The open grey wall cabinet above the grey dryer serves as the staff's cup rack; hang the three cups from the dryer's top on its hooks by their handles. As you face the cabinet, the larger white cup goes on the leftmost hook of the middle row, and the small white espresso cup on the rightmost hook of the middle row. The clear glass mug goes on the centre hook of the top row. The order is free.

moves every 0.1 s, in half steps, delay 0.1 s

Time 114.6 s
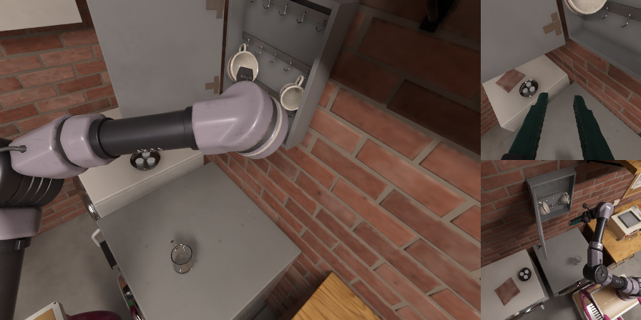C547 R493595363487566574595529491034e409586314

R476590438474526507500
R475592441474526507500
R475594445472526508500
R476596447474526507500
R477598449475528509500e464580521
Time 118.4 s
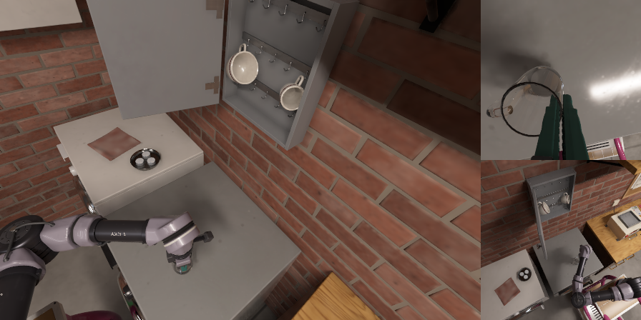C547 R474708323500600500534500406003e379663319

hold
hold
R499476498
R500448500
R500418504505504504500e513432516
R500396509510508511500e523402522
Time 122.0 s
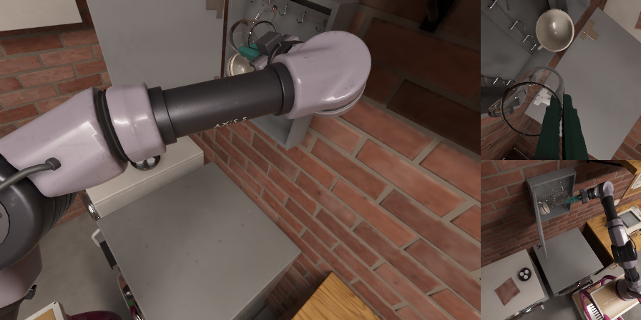C547 R505551383461525589426549454003e444557286

R497496499
hold
hold
R496496497504500498500
R501494511503500501500
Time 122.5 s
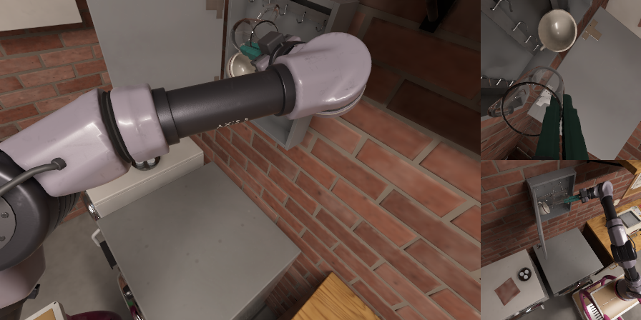C547 R505551383461523589426549455003e444557286

R511490533502504504500
R518492543502504504500
R517494536
R518500525
R515502515
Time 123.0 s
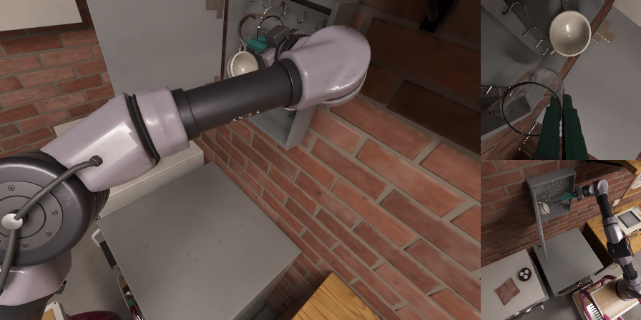C547 R510551392462523590424548456003e451562290

R512510510504500495500
R511516508506500486500e499516516
R514522509508502476500
R515528510509500470500
R510520506508500473500
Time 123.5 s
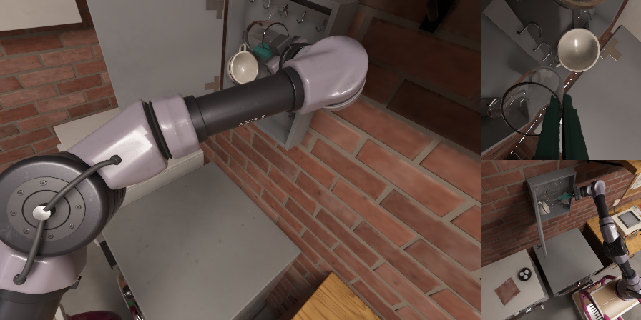C547 R514557395466524591433561458003e452566295

R505508502
R499498498
hold
hold
R499498498500500500537
hold
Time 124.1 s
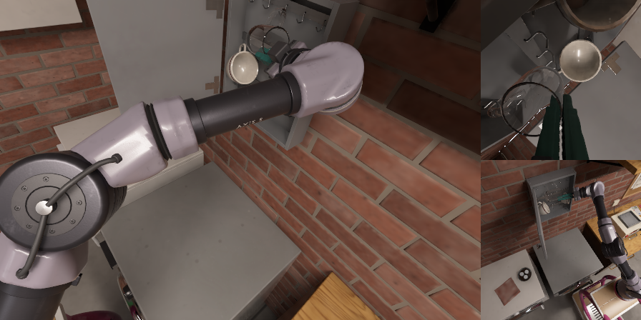C547 R515558395467525591437566459003e452567295

hold
hold
hold
hold
hold
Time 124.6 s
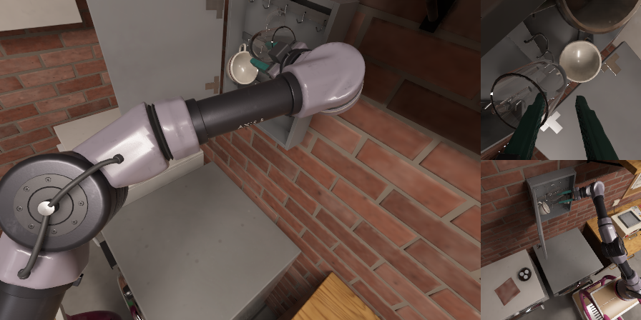C547 R515558395467525591437566459040e452567295

hold
R500494491
R504492478
R512486458
R519480438
R516478419e496468466
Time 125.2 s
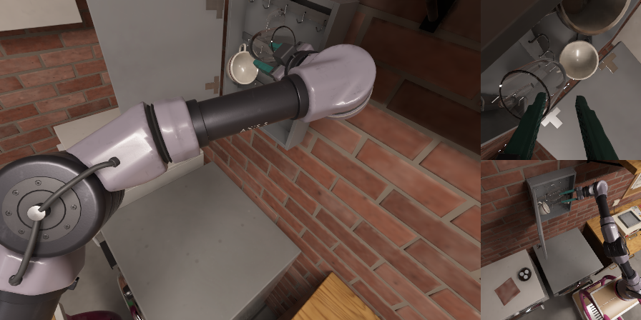C547 R518556387468525591436566460040e452564291

R503478408500500500500e479460461
R482480406500500500516e461452455
R460484403e443448448
R448488414500500500540e435452450
R447492431e443460456
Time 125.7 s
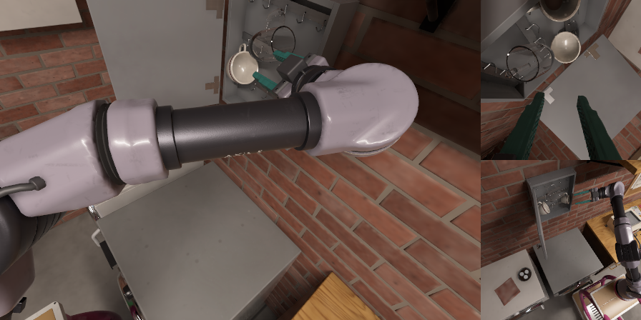C547 R513552363468524592436566461075e440551279

R461496455497498499500
R480498479
hold
hold
hold
hold
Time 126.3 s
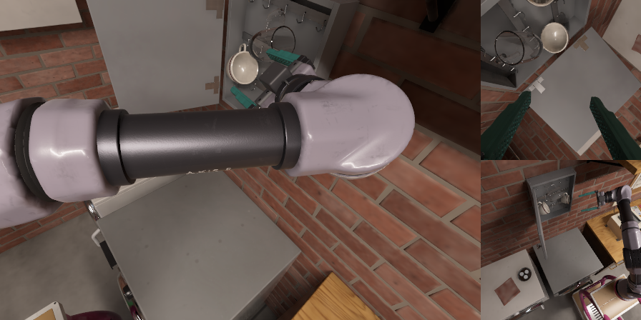C547 R508552357468525591437566459080e435548275

hold
R494496501
hold
hold
hold
R497498499
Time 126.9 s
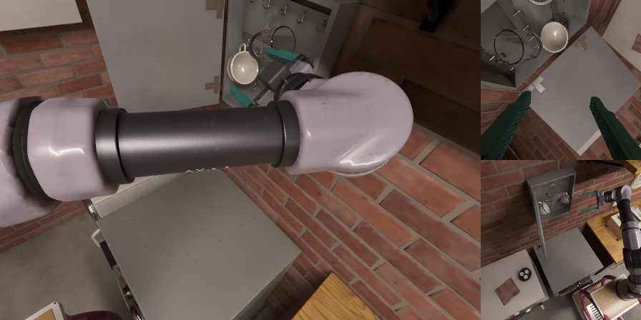C547 R507551357467525591437566459080e435548275

hold
hold
hold
hold
hold
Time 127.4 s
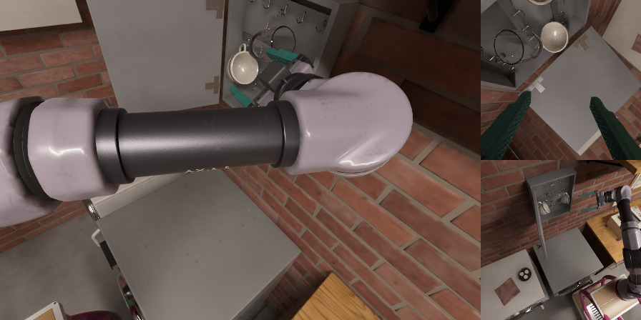C547 R507552357467525591437566459080e435548275

done
